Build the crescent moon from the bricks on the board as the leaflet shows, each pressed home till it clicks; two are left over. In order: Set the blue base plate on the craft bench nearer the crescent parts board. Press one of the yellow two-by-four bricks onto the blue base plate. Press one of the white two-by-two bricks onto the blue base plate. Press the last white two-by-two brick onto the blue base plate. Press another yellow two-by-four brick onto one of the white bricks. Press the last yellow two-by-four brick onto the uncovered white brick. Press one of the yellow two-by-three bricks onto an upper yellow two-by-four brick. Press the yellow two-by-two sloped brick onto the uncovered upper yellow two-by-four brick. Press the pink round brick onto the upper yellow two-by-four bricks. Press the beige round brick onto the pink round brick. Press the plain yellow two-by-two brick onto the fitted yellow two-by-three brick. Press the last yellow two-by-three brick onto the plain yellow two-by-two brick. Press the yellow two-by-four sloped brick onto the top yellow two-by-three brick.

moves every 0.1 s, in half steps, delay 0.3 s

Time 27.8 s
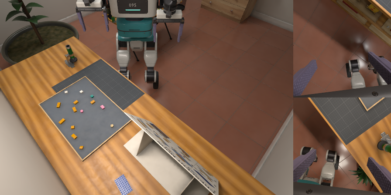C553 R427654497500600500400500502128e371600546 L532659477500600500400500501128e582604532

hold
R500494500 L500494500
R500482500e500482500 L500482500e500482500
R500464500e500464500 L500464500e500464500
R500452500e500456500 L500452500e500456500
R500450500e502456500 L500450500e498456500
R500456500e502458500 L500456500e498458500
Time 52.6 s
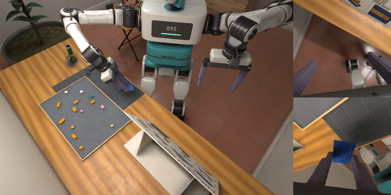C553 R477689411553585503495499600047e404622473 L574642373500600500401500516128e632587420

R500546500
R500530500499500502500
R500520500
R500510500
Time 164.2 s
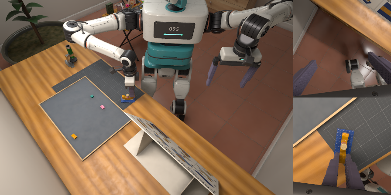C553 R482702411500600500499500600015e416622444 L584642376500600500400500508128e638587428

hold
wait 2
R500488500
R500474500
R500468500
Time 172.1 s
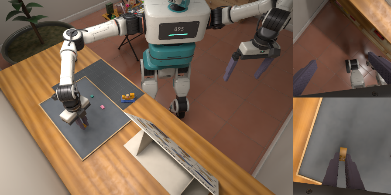C553 R430701366499600499547501588015e414627439 L604641386500600500400500490128e648587446

R581488572502478499500
R581488572503478498500
R582488570503478498500
R582488570502478499500
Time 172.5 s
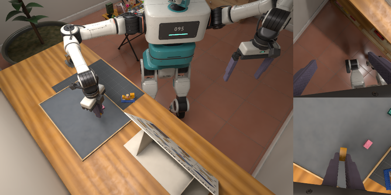C553 R446698380499600499533501594015e410627447 L604642386500600500400500490128e648587446

R581488572502478499500
R580488570502478499500e504488489
R579492566502478499500e510484477
R572500560503480498500
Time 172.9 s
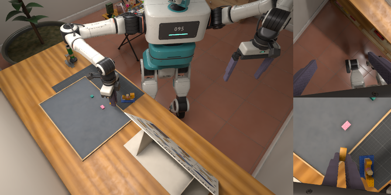C553 R465695397499600499515501599015e410627448 L604642386500600500400500490128e648587446

R550508545503486498500
R527514525502492499500
R512510509
R504504502
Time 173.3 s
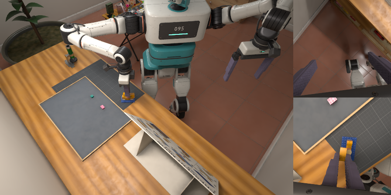C553 R479695409500600500501500600015e412625442 L604641386500600500400500490128e648587446

hold
hold
R499506498
R499512498
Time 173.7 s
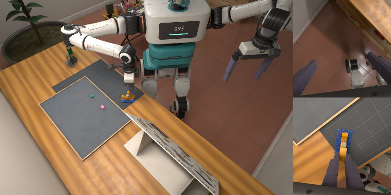C553 R481696411500600500499500600015e413625441 L604642386500600500400500490128e648587446

R499514498
R500512500
hold
R500502500
hold
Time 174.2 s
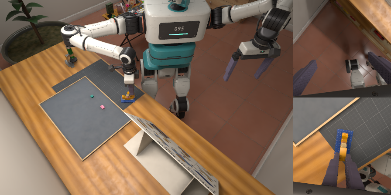C553 R481699411500600500499500600015e413626441 L604642386500600500400500490128e648587446

hold
R497510500
R497518500
R498520501
R500524500
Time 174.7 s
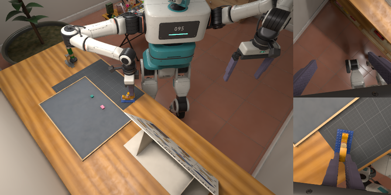C553 R481699411500600500499500600015e413626441 L604641386500600500400500490128e648587446

hold
hold
R498516501
R498508501
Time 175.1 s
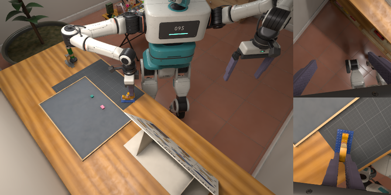C553 R481700411500600500499500600015e413626441 L605641386500600500400500490128e648587446

R500502500
R500498500
hold
R500498500
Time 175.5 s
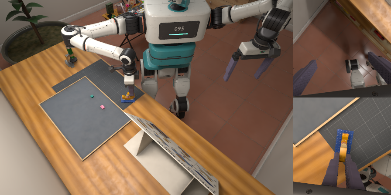C553 R481700411500600500499500600015e413626441 L605642386500600500400500490128e648587446

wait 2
R500506503
R500512503
R500516500
R500522500
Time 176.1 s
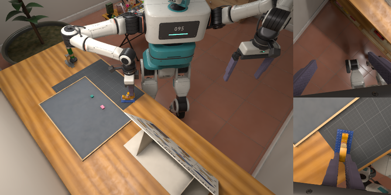C553 R481700411500600500499500600015e413626441 L604641386500600500400500490128e648587446

hold
hold
R500514500
R500508500
R500504500
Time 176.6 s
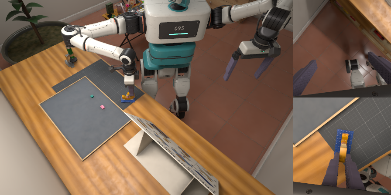C553 R481700411500600500499500600015e413626441 L605642386500600500400500490128e648587446

R500500500500500500512
hold
hold
hold
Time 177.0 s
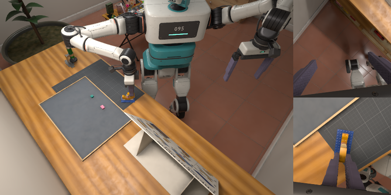C553 R481700411500600500499500600015e413627441 L604642386500600500400500490128e648587446

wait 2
R500490500
R500474500500500500540
R500452500500500500540
R500434500500500500540e501472504
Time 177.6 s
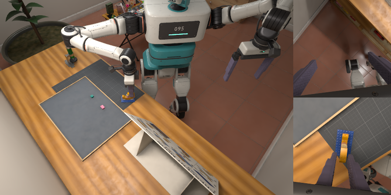C553 R481700411500600500499500600027e413626441 L604641386500600500400500490128e648587446

R500426500500500500533
R500428500
R500446500
R500468500
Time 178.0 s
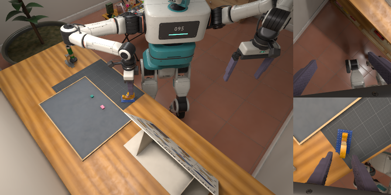C553 R481688411500600499499501600068e413622442 L604642386500600500400500490128e648587446

R500486500
hold
hold
hold
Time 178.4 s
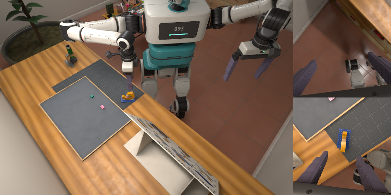C553 R481678411500600499499501600070e413619442 L604641386500600500400500490128e648587446

hold
hold
hold
hold
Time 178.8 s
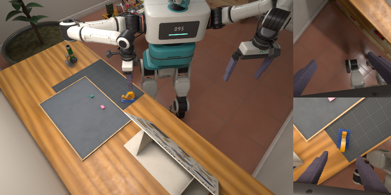C553 R481677411500600500499500600070e413619442 L604641386500600500400500490128e648587446

hold
hold
hold
hold
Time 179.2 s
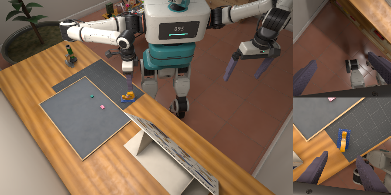C553 R481677411500600500499500600070e413619442 L604641386500600500400500490128e648587446

done
